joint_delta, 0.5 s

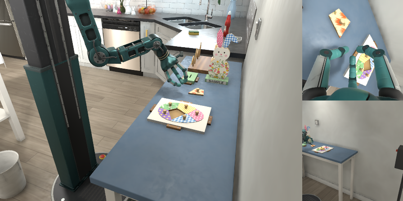R joints -45 5 100 6 -68 98, 450 268 81, 68 -11 -73, 25 -90 36, 23, tips 0 -20 152, 18 10 152, -17 10 152. Torso joints 804. Base. Camera 723 -670 536, -37 78 -51, 90 43 1

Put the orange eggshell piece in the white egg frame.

R397706182292604839501t500500500i500500500m500500500 B500500500
